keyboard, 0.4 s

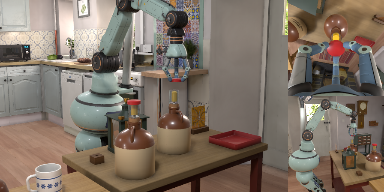R 141 170 1509, 0 100 0, 91 0 42, 43, tips 0 -29 146, 25 15 147, -26 15 146. Base. Camera 498, 0 16 99, 100 1 0

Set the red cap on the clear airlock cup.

> a8 f31 w6 x15
